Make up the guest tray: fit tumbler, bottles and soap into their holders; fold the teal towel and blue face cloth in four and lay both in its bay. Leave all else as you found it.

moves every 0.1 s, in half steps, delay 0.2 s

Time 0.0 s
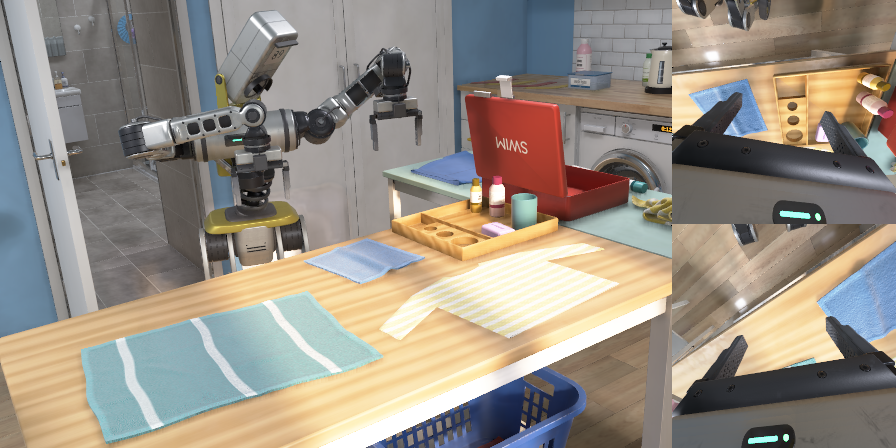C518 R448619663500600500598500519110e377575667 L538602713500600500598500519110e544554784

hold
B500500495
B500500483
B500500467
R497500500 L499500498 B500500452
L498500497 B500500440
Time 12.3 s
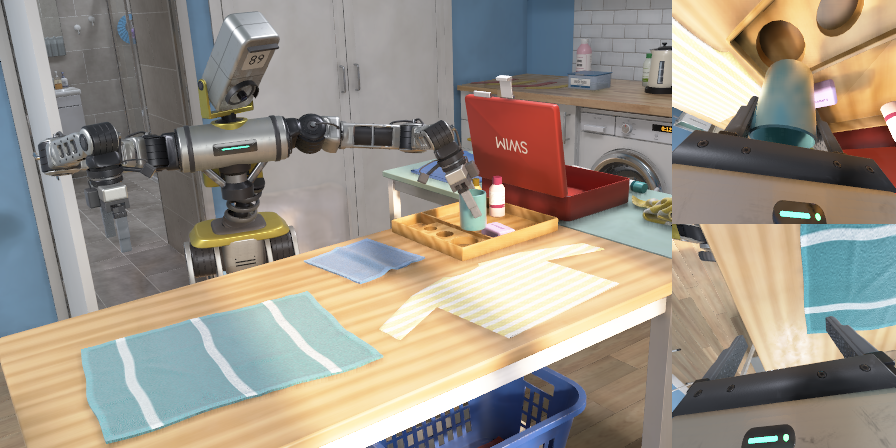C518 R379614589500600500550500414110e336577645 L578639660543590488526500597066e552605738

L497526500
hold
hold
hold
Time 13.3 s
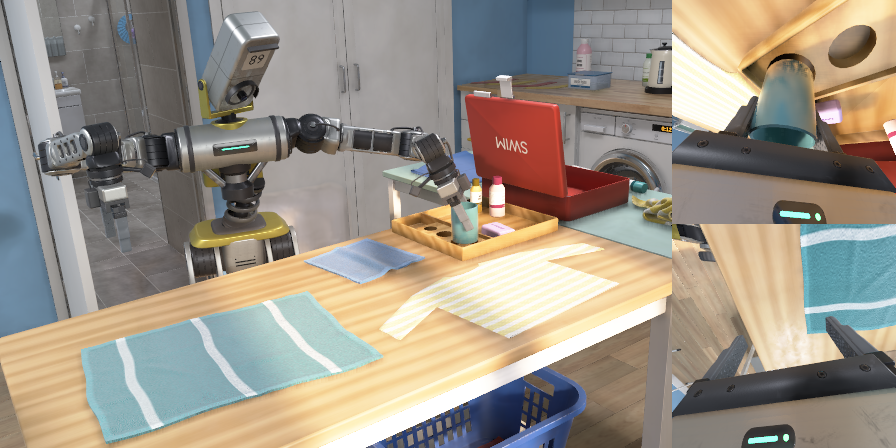C518 R379614589500600500550500414110e336577645 L577644660542590488526500596066e552607737

L500510500
L500510500
L500514500
L500518500
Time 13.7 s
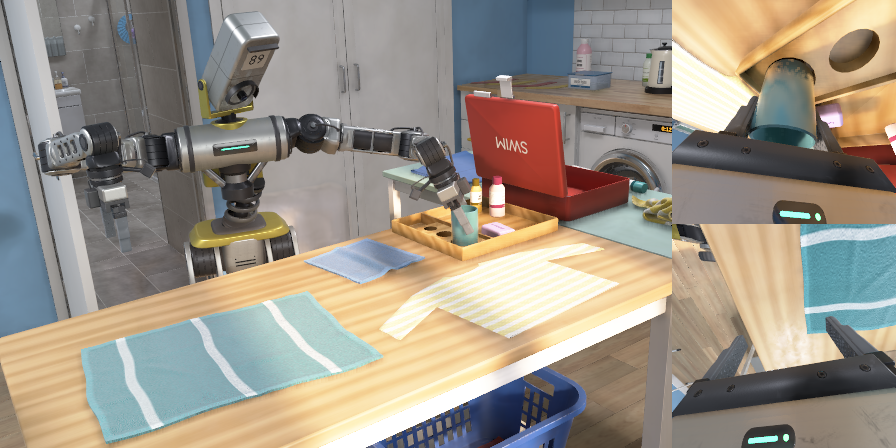C518 R379614589500600500550500414110e336577645 L577646660543590488526501596066e552607738

L501500499501500501500
hold
hold
hold
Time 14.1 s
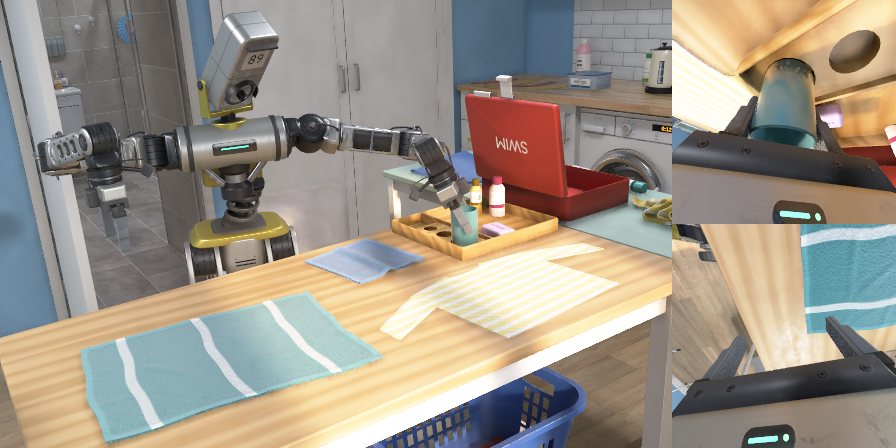C518 R379614589500600500550500414110e336577645 L577646660542590488526500597066e552607738

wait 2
L500502500
L499502501501500501500
L499504501
L499508501
L499512501
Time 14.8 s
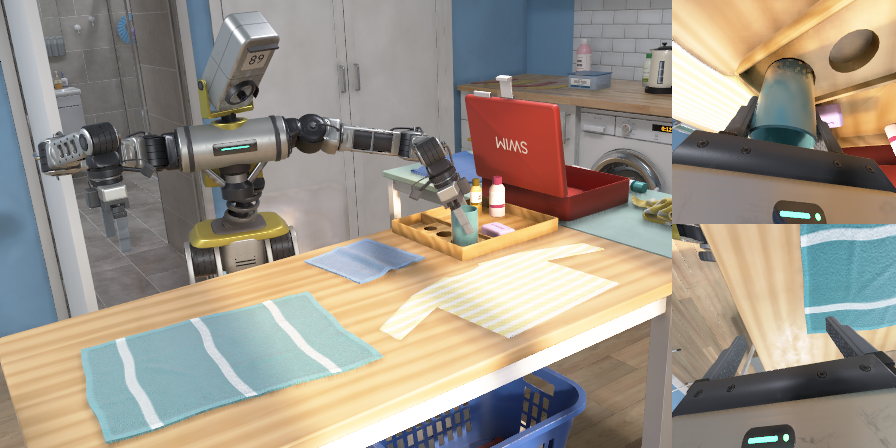C518 R379614589500600500550500414110e336577645 L577646660542590488526500597066e552607738

L499516501
L499520501
L500500500501500501500
hold
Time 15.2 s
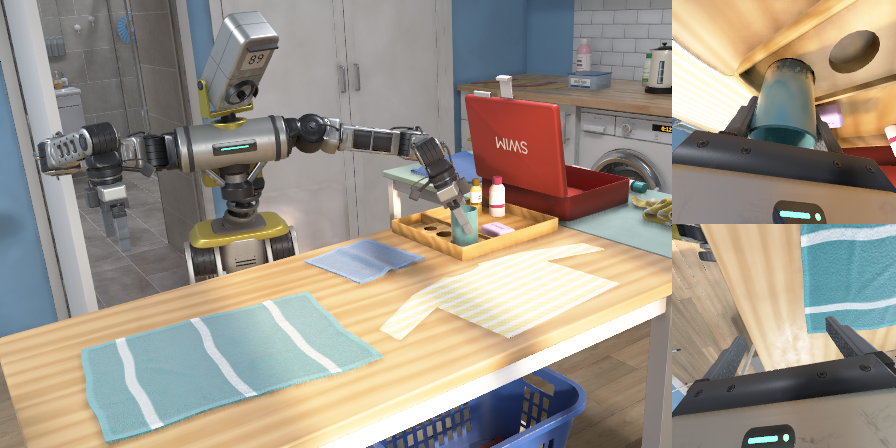C518 R379614589500600500550500414110e336577645 L577646660543589487526501597066e552607738

hold
hold
hold
hold
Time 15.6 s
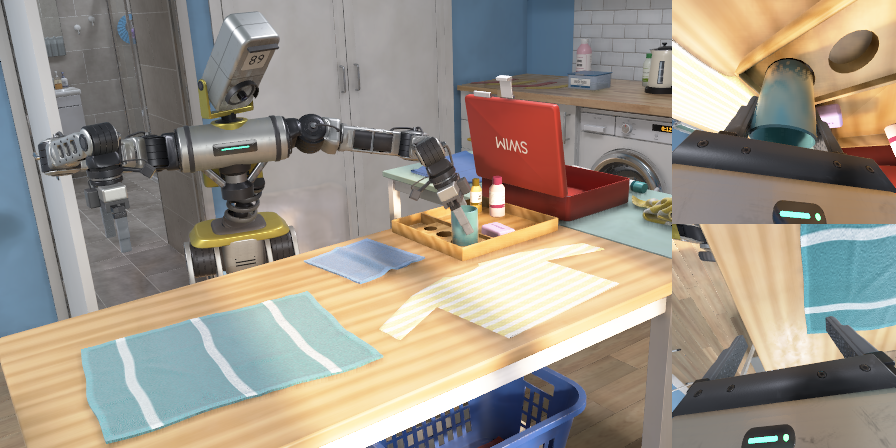C518 R379614589500600500550500414110e336577645 L577646660542590488526501597066e552607738

L499500501501500501500
L497498503504500501500
L494500503
L497504500
L500508500
L501510501
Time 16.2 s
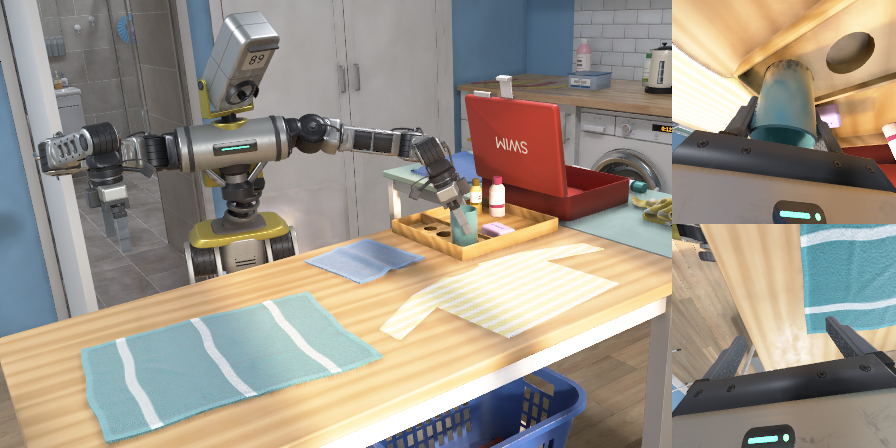C518 R379614589500600500550500414110e336577645 L576646660542590490526499597066e552608737

L500510500
L500508500
L500508500
L499510501
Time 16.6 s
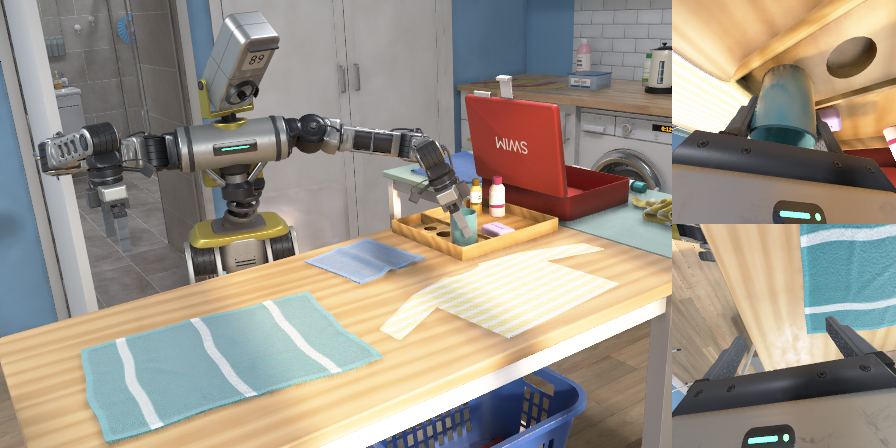C518 R379614589500600500550500414110e336577645 L576649660542590490526499597066e552608738

L499508501
L500504500
hold
hold
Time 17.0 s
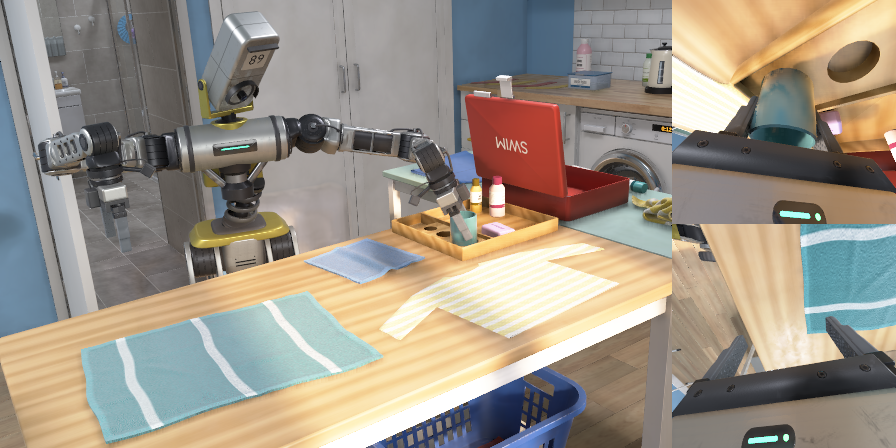C518 R379614589500600500550500414110e336577645 L576650660542590489526499597066e552608738

L500500500
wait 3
L500500500500500500518
hold
hold
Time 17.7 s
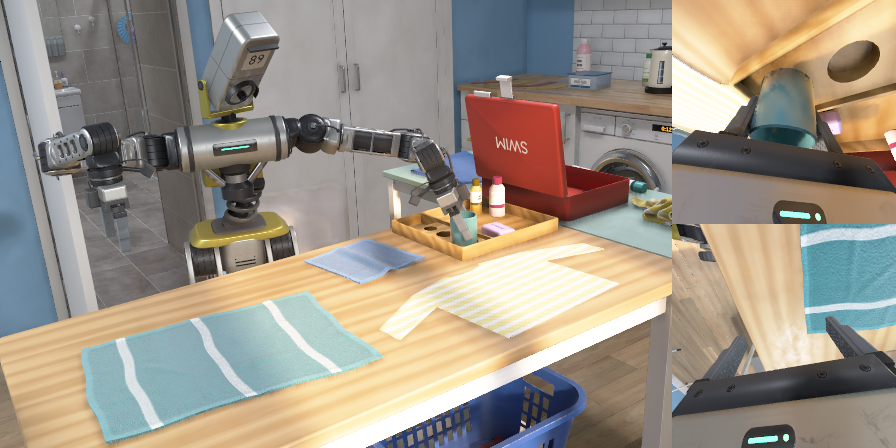C518 R379614589500600500550500414110e336577645 L576650660542590490526499597080e552608738

hold
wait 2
L483466504
L465430508
L457406514
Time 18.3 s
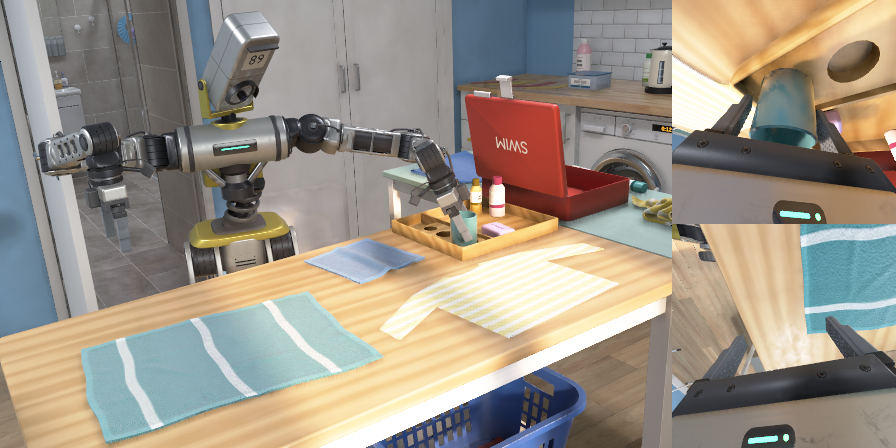C518 R379614589500600500550500414110e336577645 L575647661542590490526499597084e552608738

L463406523500498500497
L492426550500492500500
L523454578501488501497
L545480590501486501500e486368601
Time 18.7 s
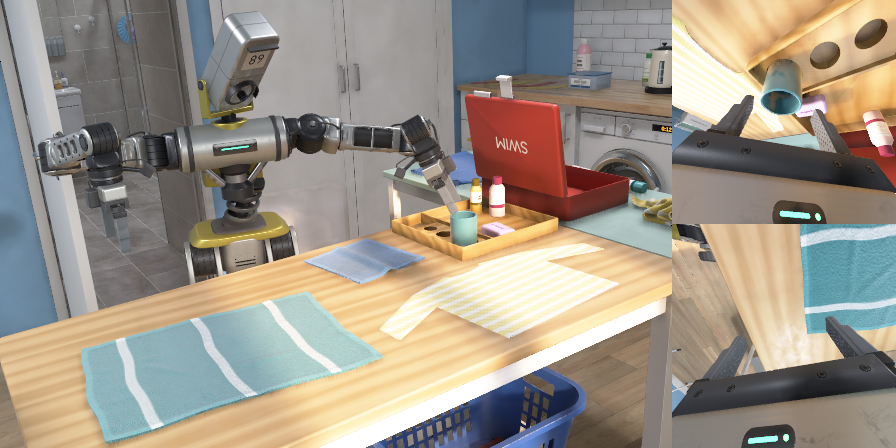C518 R379614589500600500550500414110e336577645 L569629667543590490524500597081e553601741

L553496590500484500497e468366593
L559502592500482500500
L561504597500482500500
L563502597500484500500
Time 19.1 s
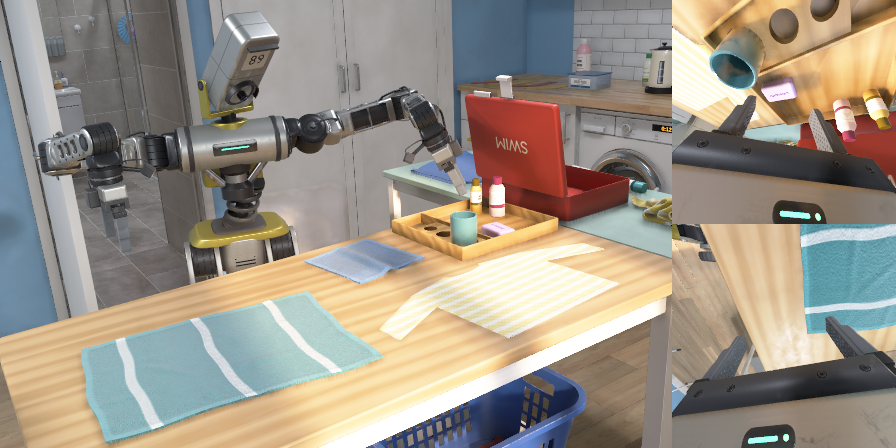C518 R379614589500600500550500414110e336577645 L581627689543590496511499599075e547575760

L563504597500484500495
L563504597500484500500
L560504594500484500500
L551504583500486500500
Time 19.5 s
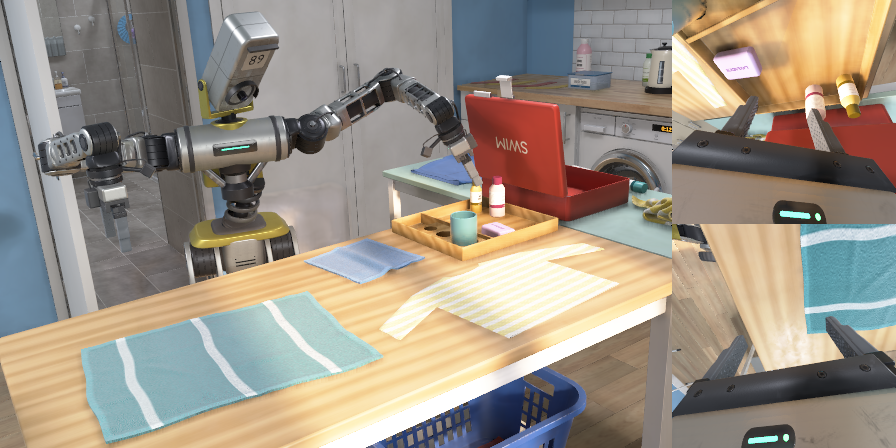C518 R379614589500600500550500414110e336577645 L593627707543590500500499600070e539566771

L541504565501488501500
L526502540
L512500517501496499497
hold
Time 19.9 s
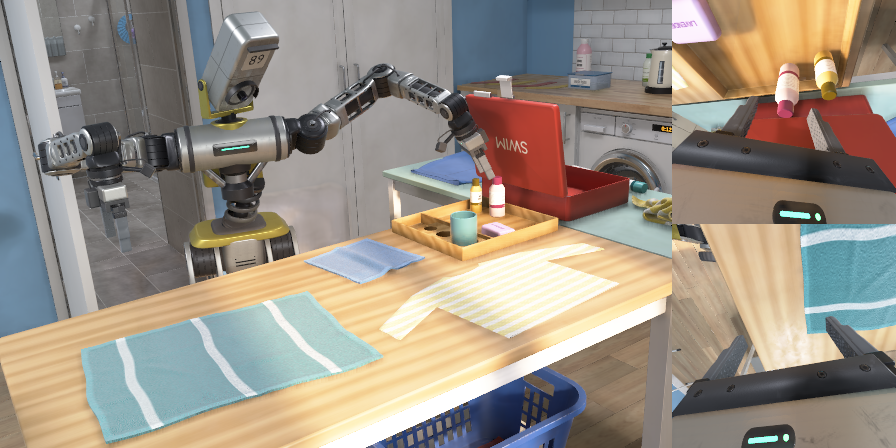C518 R379614589500600500550500414110e336577645 L602628721543590504492499600070e535564775

hold
hold
hold
L508522500
L520544499
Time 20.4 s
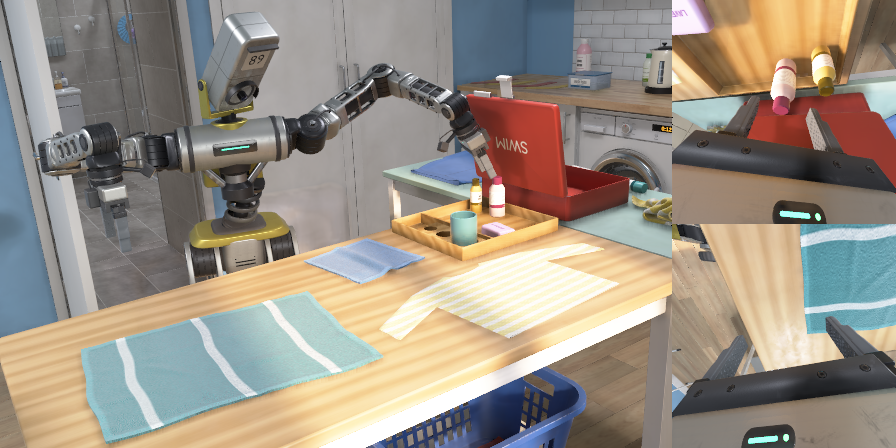C518 R379614589500600500550500414110e336577645 L602628722543590505491499600067e535564775

L527556500
L530558503
L526556505
L523550502
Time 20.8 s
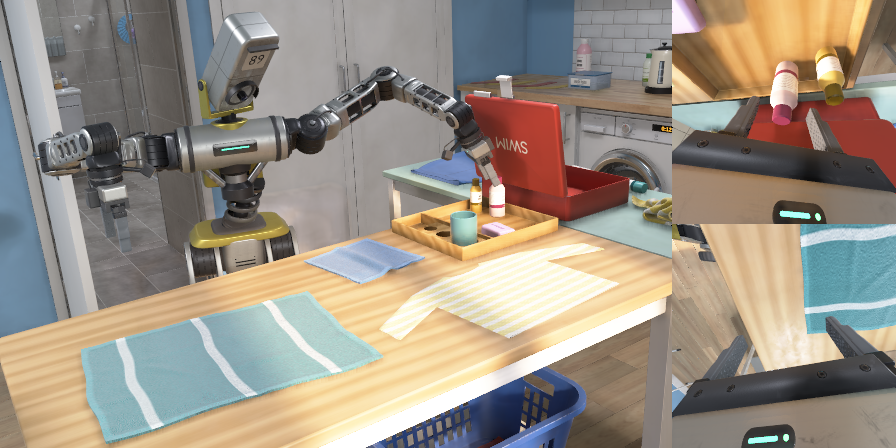C518 R379614589500600500550500414110e336577645 L608639722543590505491499600067e539568772

L517534502
L510520501
L504508501
hold
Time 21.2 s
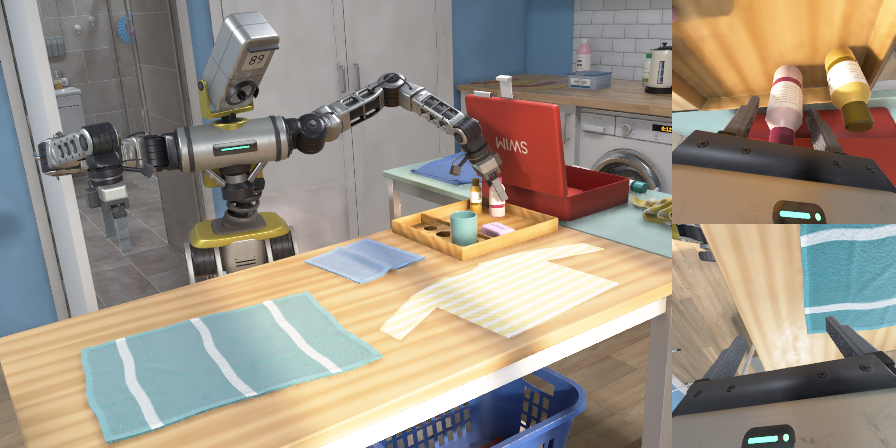C518 R379614589500600500550500414110e336577645 L611647723543590505491499600067e542571769

hold
L500500500500500500470
hold
hold
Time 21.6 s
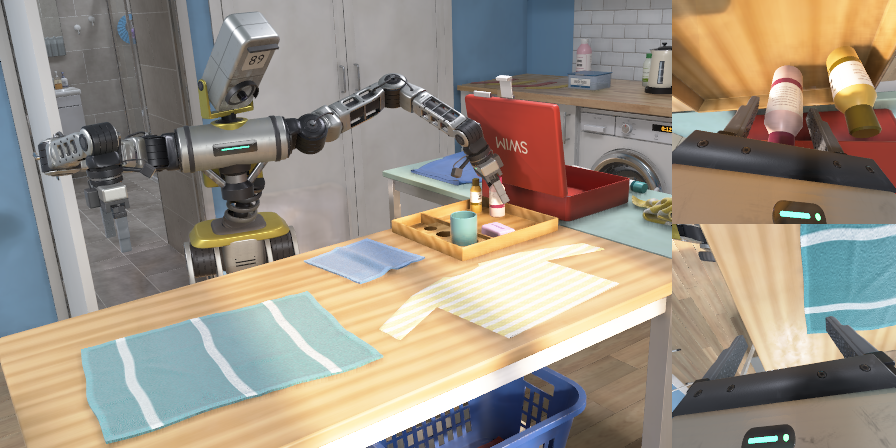C518 R379614589500600500550500414110e336577645 L611647723543590505491499600046e542571769

hold
hold
L500500500500500500494
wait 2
L493464493500502500500
L484432482500504500500
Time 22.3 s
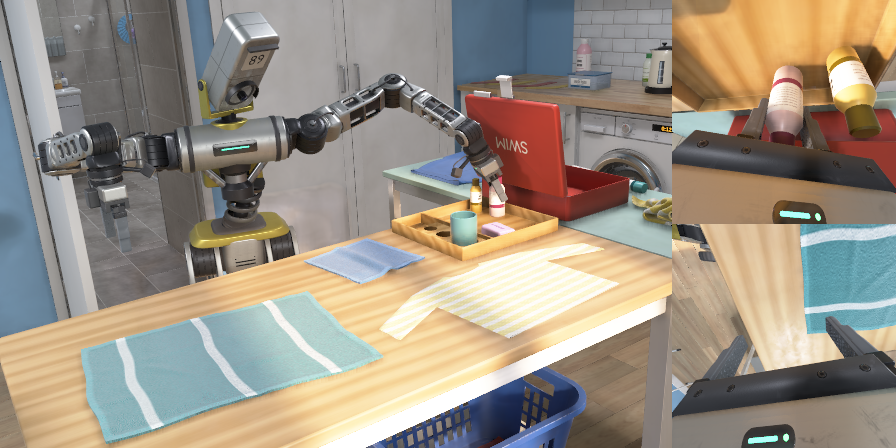C518 R379614589500600500550500414110e336577645 L611647723543590505491499600041e542571769

L460442461500514500500
L437474436500526500500
L425492422500532500500
L422496420499532501500
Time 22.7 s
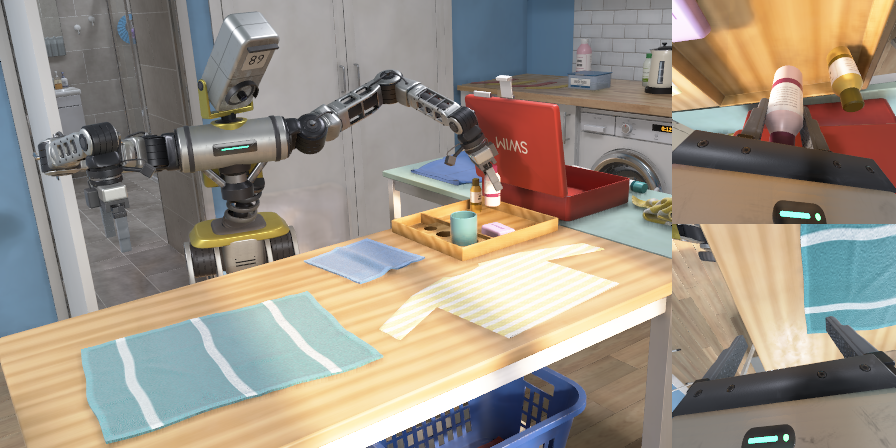C518 R379614589500600500550500414110e336577645 L601637712544590499505499600041e540568771

L422500420499530501500
L422502420500530500500
L420502421500530500500
L420500421499530501500
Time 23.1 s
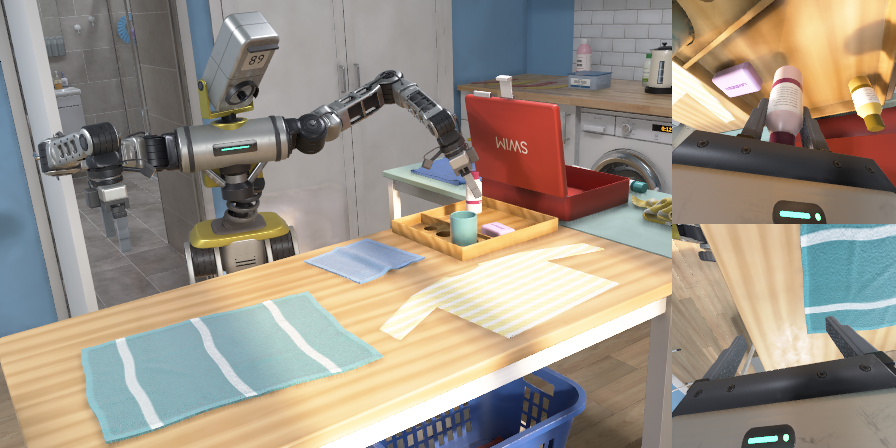C518 R379614589500600500550500414110e336577645 L586637697543590490524499597041e541570769

L422500422500532503500
L425504425501530501500
L447516446500520500500
L470524470497510500500
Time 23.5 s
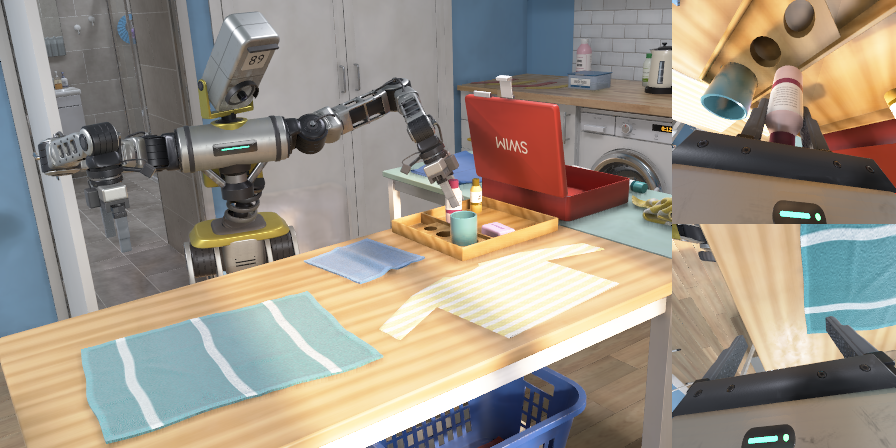C518 R379614589500600500550500414110e336577645 L569637680538590481546499589041e547576762

L488518489499504501500
hold
hold
hold
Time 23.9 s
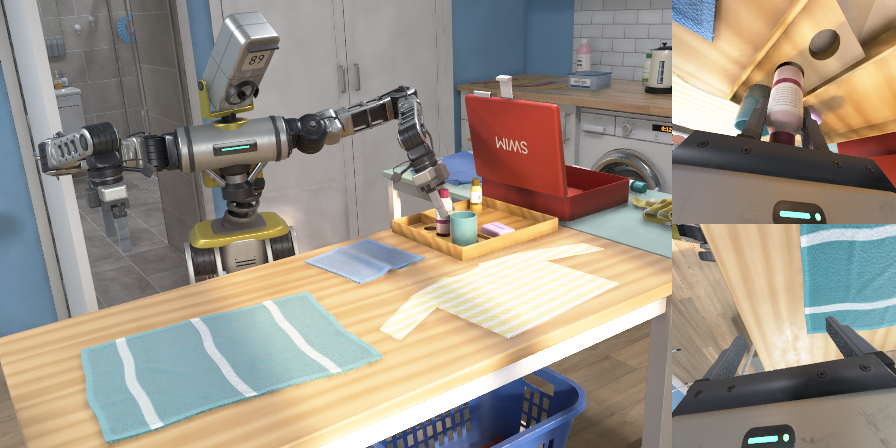C518 R379614589500600500550500414110e336577645 L566641676537590479550500587041e548580759

L500502500
L500506500
L500510500
L500510500
L500510500
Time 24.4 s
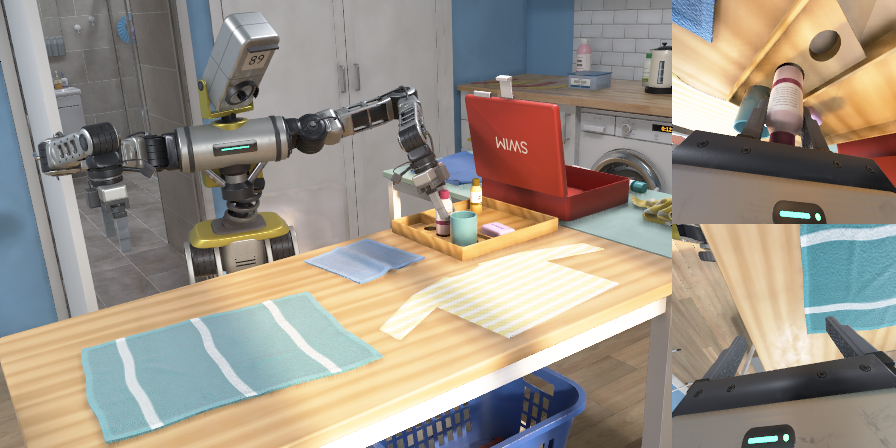C518 R379614589500600500550500414110e336577645 L566642676537590479550500587041e548580759

L500510500
L499512501
L499512501
L500510500
